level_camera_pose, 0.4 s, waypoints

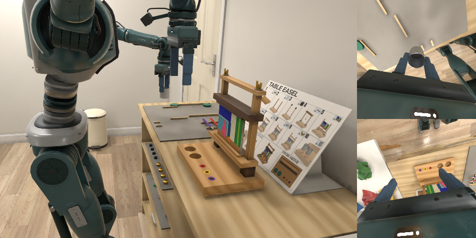R 9 130 713, 0 100 0, -26 0 96, 110. L -57 306 1312, 0 100 0, -44 0 -90, 40. Base. Camera 483, 1 33 94, 100 -4 0
R502533428500600500474500596110 L486577578500600500456500410040 B500500500

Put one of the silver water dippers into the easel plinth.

R502532428 L488573563499600500449500414030
